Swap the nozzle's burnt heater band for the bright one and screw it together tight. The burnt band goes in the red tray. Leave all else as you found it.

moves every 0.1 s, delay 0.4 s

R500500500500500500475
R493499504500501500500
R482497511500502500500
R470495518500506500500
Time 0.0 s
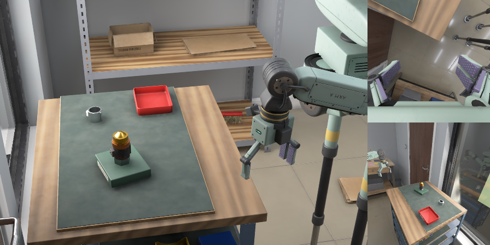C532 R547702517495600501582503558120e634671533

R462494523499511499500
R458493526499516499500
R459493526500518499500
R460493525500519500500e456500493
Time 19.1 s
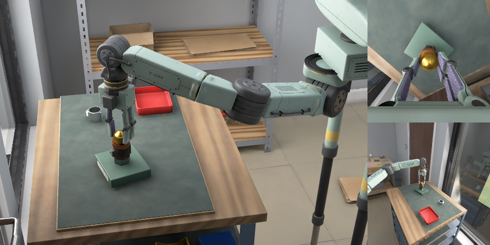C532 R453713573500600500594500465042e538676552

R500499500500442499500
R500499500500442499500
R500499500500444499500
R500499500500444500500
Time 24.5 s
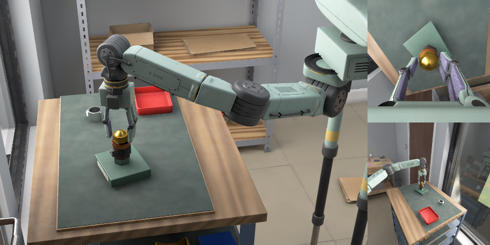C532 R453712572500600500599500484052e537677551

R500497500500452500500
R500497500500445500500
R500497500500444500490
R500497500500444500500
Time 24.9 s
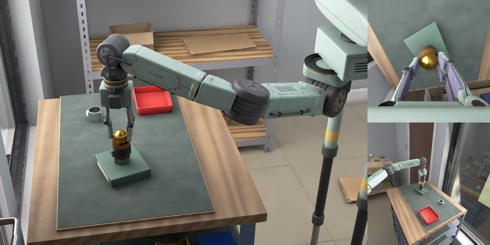C532 R453712572500600500600500503042e537676552

R500497500500444500500
R500497500500443500500
R500497500500444501500
R499497500500443501500
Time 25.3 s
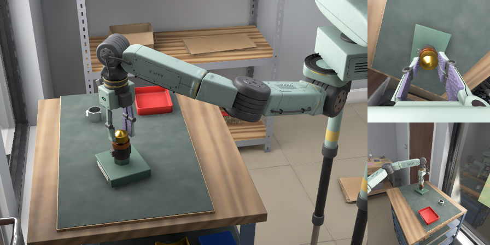C532 R453712572500600500568500573042e538674552

R499497500500444500500
R499497500499443500500
R499497500499443500500
R499498499499442501500
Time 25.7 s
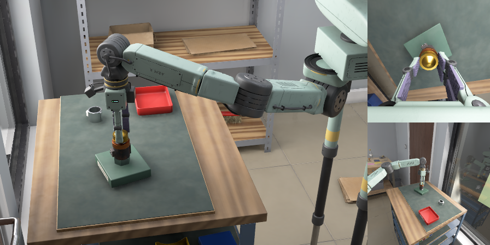C532 R454712572500600500493500600041e539672552

R500498499499443501500
R500498499500444500500
R500498499500445500500
R500499499500444500500
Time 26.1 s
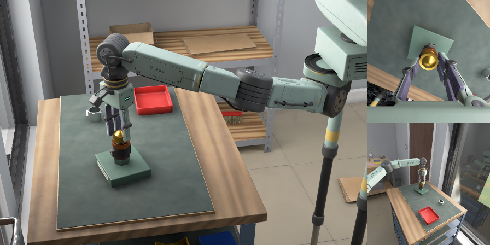C532 R454712573501600500421500561041e540669553

R500499499499447500500e501495503
R500499499500467500500
hold
R500500499500498500500
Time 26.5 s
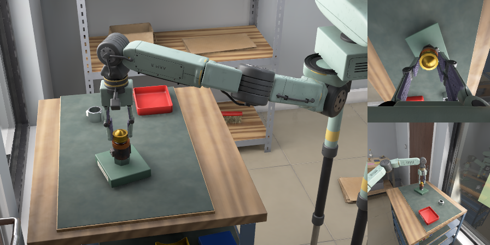C532 R453711573500600500401500484041e541665554

hold
hold
R501487503499502500500
R501476508499504500500
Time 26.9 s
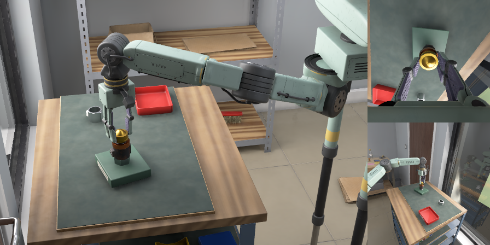C532 R453711573500600501415500447041e541664555

R501472520500509500500
R501477529500514500500
R501485534500517500500e491501510
R502491536500519500500e489507507
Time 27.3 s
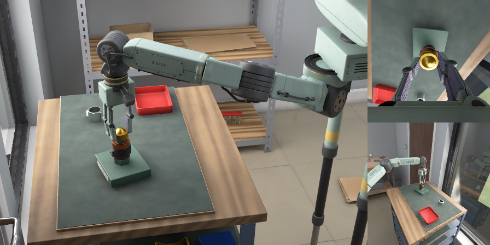C532 R453708573500600500415500448041e541663556

R502499536500520499500e490506508
R502505537500520499500
R501512535501519500500
R501517532501518500500
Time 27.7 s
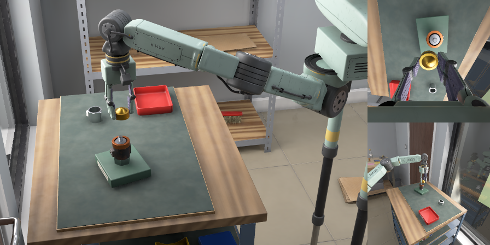C532 R454700585499600500406499466041e539661561

R502523529500519500500
R501526526500519500500
R501529520500519500500
R501532517501519500500
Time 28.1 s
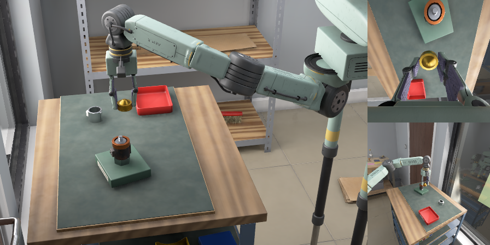C532 R454703600500600500400500494041e534663564

R501534513501519500500
R500536510500519500500
R500537506500517500500
R501536504500513500500
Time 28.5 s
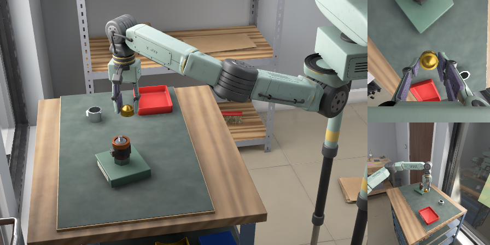C532 R455715611500600499403500523041e531668565

R500528501500507501500
R500520500500503500500
R500511500
R500506501
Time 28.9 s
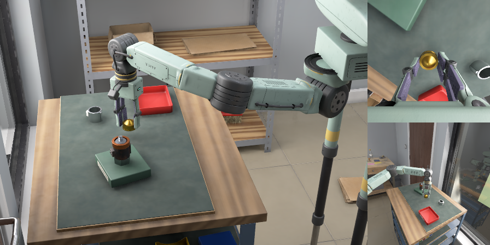C532 R455731615500600500412501547041e528676563

R500502500
hold
R500502500500500500500
hold
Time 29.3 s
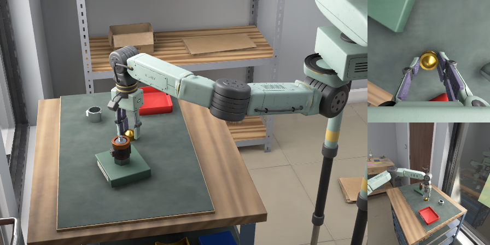C532 R455738615500600500414500551041e528680562

R500502500500500500517
hold
hold
hold
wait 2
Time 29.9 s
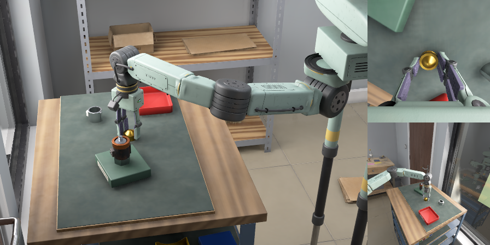C532 R455739615500600500414500551044e528680562

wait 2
R500487500500501501507
R500474499498504501500
R501465497495508503500
R501463495493513505500
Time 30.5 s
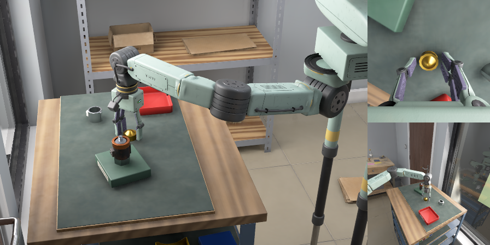C532 R455739615500600500414500551059e528681562

R500463491492515506500
R501467488493515506500
R501470484493515507500
R502472481493516507500e515494485
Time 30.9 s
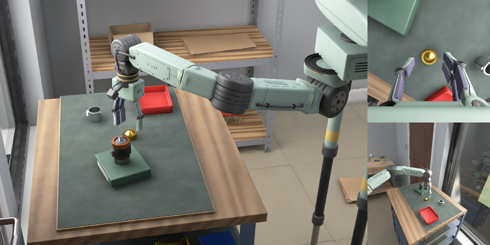C532 R455728614496600495419500558066e529676563

R503475476494516508500e515503479
R503480472494515508500e519503476
R503486468494515508500
R503490466495515509500
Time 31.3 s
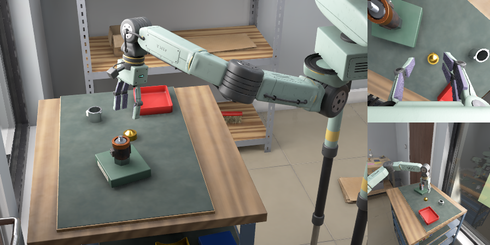C532 R456714608484598487434500575066e534667561

R502496466496515509500
R502501465496516509500
R501505467497516509500
R500509468498514509500
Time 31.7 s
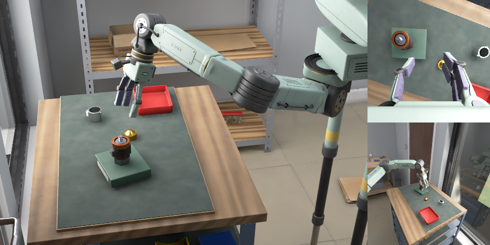C532 R457706596469594484453500588066e542667551

R498515470498511508500
R495519474499508505500
R493518484500505503500
R492515493500502501500
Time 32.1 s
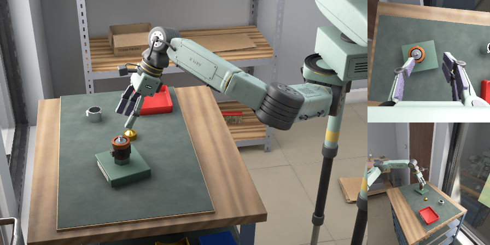C532 R458706582453588488475500597066e556672539

R494509499
R497505500
R499503500
hold
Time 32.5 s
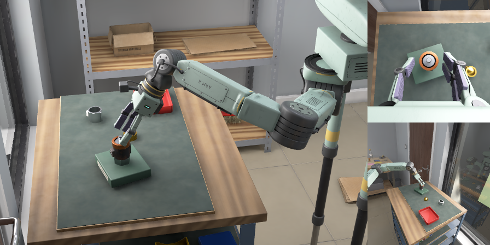C532 R456714573446584492485499599066e564680531

hold
hold
R500500500500500500476
hold
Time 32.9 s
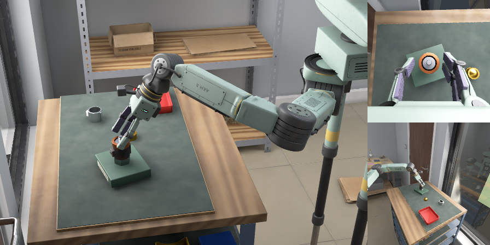C532 R454716572447584492485500599066e563682531

hold
hold
hold
hold
hold
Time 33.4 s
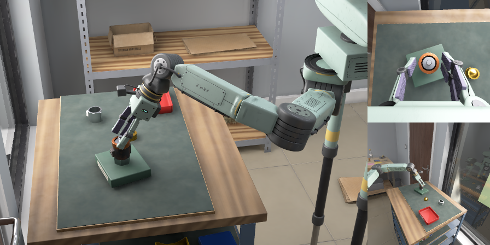C532 R454716573447584492485500599055e563682531

hold
R500500500500500500490
hold
hold
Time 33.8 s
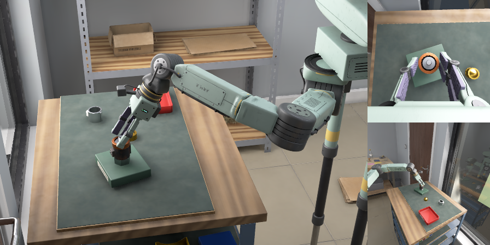C532 R454716573447584492485500599049e563682531

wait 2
R500486500
R501473501
R505470505
R511478510
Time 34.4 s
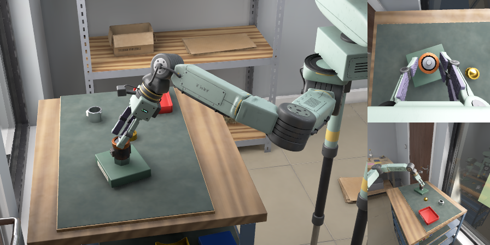C532 R454716573447584492485500599049e563682531

R521494517500501500500
R530510524500502500500
R534524528500503500500
R534532529
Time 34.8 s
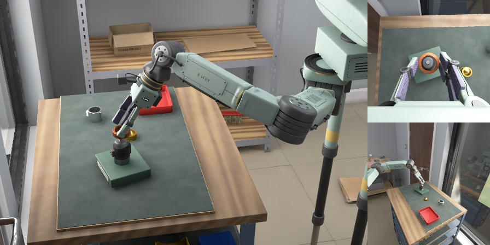C532 R456706574447584492485500599049e563678532

R532538526500502499500
R529542524500503499500
R523543519501503499500e503521493
R517541514
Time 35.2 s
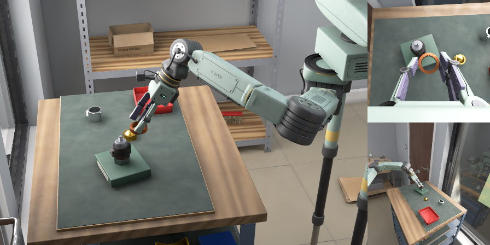C532 R468712584446584493488500599049e568677531

R510532508500501500500
R504521503500501500500
R501512500
R500507500
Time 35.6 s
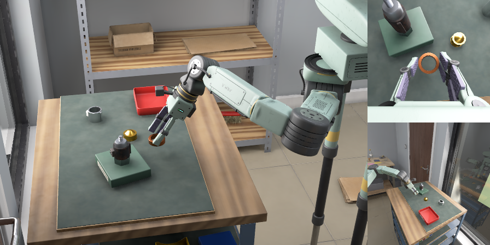C532 R479729593446584495491500600049e570683528

R500503500
hold
hold
R500501500500500500516
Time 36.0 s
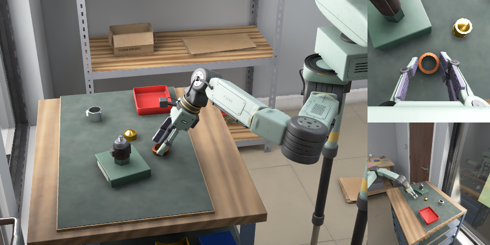C532 R481738595446584496492500600049e570688527

hold
hold
hold
hold
hold
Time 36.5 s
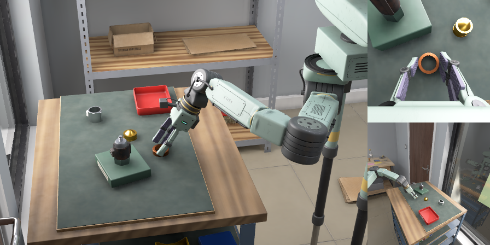C532 R481738595446584496492500600051e570688527

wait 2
R504490499
R507479497500499500500
R500470490500497501500
R487468482500495501500
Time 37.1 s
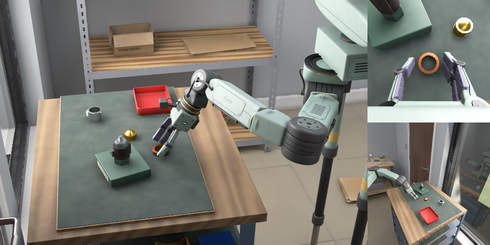C532 R481738595446584496492500600065e570688527

R475472475500494501500
R467475471499493501500
R463481471499493502500
R461488472500493502500
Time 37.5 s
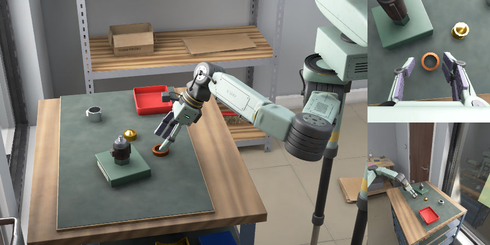C532 R482730593446584495490500600065e573685526

R463498476500495502500
R469506482499497501500
R479510489499498501500
R488511495
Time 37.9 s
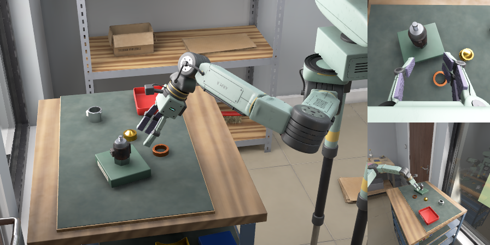C532 R469720581445583489481500598065e570681528

R494509498
R497506500
R499503500
hold
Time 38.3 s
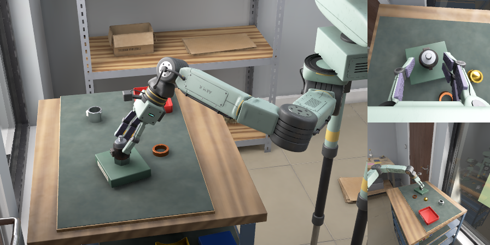C532 R456721573445583486475500597065e563682531

R500500500
hold
R500500500500500500472
R500500500
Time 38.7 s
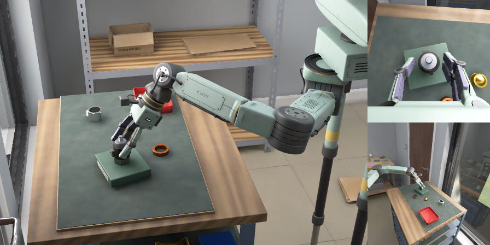C532 R454724573445582486475500597065e562684531

hold
hold
hold
hold
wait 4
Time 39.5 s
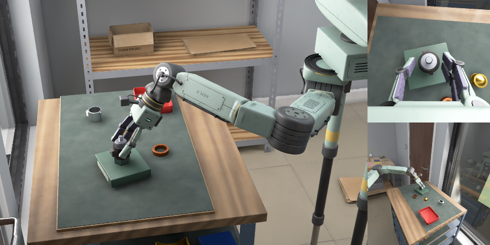C532 R454724573445582486475500597059e562684531

hold
hold
R500500500500500500490
hold
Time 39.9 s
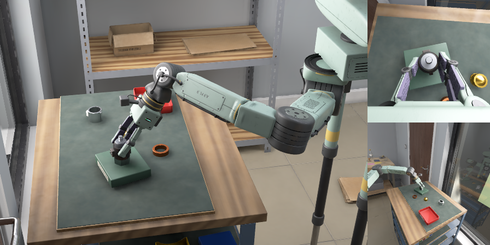C532 R454724573445582486475500597045e562684531

hold
hold
hold
R500486500
R500471500
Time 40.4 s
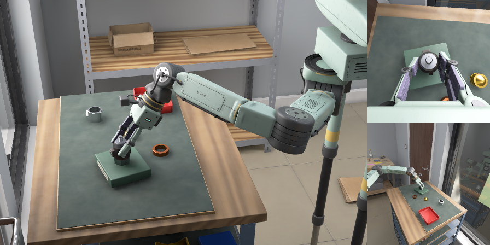C532 R454724573445582486475500597045e562684531

R500458501
R500452502
R502458511500502500500
R505468523500504500500
R507480538500507501500
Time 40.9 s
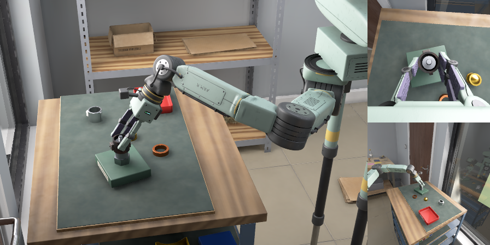C532 R454716573445582486475500597045e562681531

R509490549500510500500
R510497555500512500500
R510502555500512500500
R510506555500513500500
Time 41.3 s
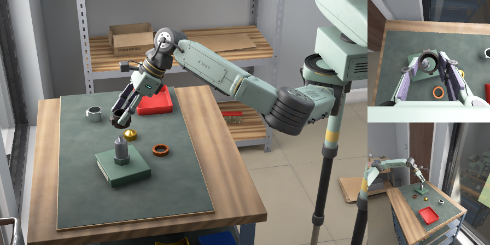C532 R456700579444582488479500598045e561673535

R510509554500513500500
R511511554501513500500
R511513554501513500500
R510514554500513500500
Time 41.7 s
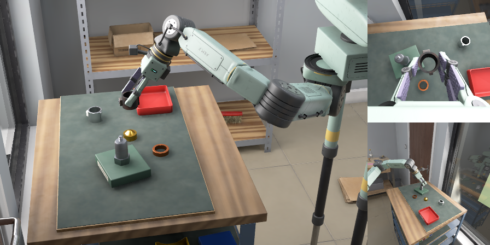C532 R460699602443582497496500600045e556670539

R510516553500513500500
R510517553500513500500e475509519
R510518551501513500500e476510519
R510519551501513500500e477509521
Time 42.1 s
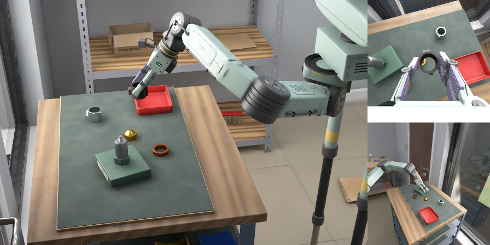C532 R464704625443582508515500599045e548671545

R510521550500512500500
R509522545500510500500
R508521538501507500500
R506518526501504500500
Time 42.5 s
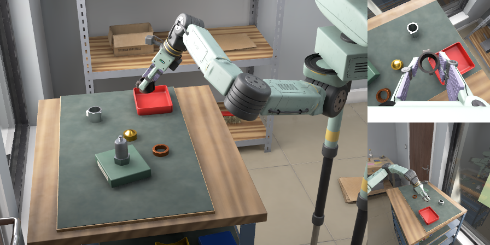C532 R468711648446582519533500594045e538673553

R503514514
R501509505
R500506501
R500503500
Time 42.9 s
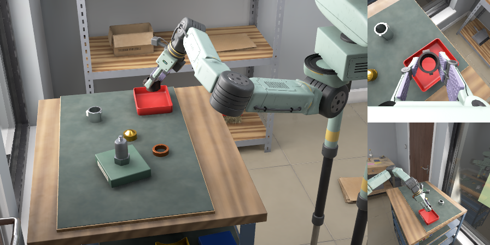C532 R472721666449582526545500589045e529676563

hold
hold
hold
R500511499
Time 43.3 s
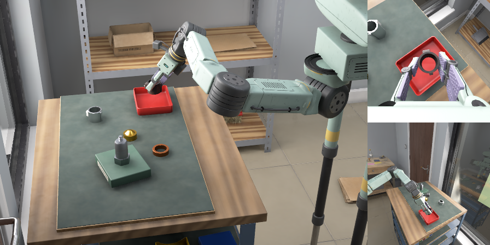C532 R472725668449582526545500589045e527678565

R500522499
R500525500
R501519500
R501511500
R500506499
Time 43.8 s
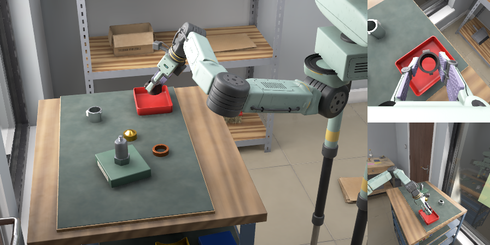C532 R472726668449582526545500589045e526679565

hold
R500501500
hold
hold
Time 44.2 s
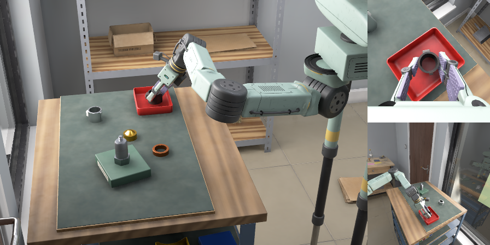C532 R472735668449582526546500589045e525683565

R500501500500500500517
hold
hold
hold
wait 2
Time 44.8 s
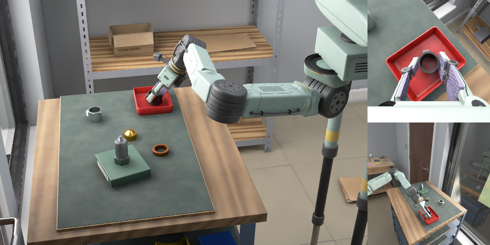C532 R472735668449582526545500589045e525683564

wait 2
R506489496500500500504
R511478492
R505473485
R493474479500501500500
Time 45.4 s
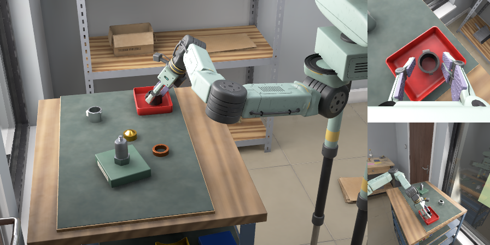C532 R472735668449582526545500589062e525683564

R476479473500502500500
R463486470
R454492469500501501500
R452496471500502501500
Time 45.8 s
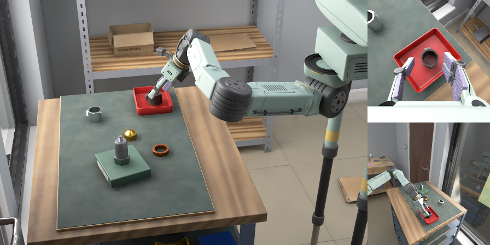C532 R475728665449582526545500589066e529680561

R449500472500502501500
R451503475501502501500
R453506478
R459507482500501501500
